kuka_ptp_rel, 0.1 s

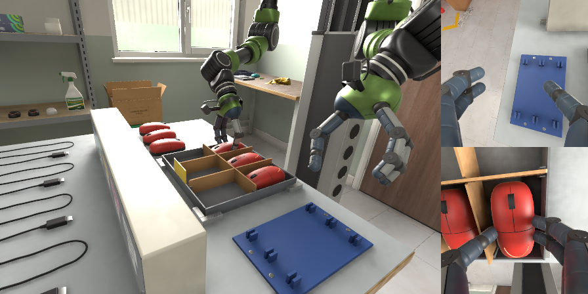R joints -26 0 80 45 -64 102, 415 36 41, 0 10 -100, -1 -100 -10, 43, tips 0 -30 144, 12 30 146, -12 31 146. L joints 39 -9 107 38 -88 40, 470 425 172, 58 30 -76, 10 -95 -30, 79, tips 0 49 146, 12 -48 146, -12 -48 147. Torso joints 764. Camera 791 585 333, -49 -77 -41, -85 52 4

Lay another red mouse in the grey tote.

R: PTP_REL {A1 -0.02, A2 -0.02, A3 0.12, A4 -0.03, A5 -0.06, A6 0.09}
R: GRIP(29.0)
R: SET_thumb({thumb_x 0.0, thumb_y -14.5, thumb_z 5.5})
R: SET_index({index_x 0.0, index_y 12.0, index_z 4.0})
R: SET_middle({middle_x 0.0, middle_y 11.9, middle_z 3.6})
L: GRIP(80.0)
